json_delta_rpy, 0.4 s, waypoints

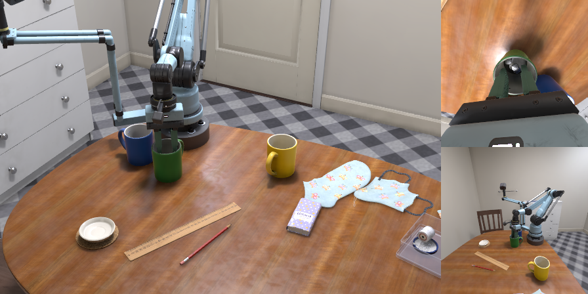R 183 -83 84, 11 -2 -99, -16 -99 0, 30. Camera 1400 -279 879, -81 23 -54, 28 96 -1

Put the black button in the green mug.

{"arm": {"position": {"x": -0.4, "y": 0.3, "z": 6.0}, "grip": 0.29}}
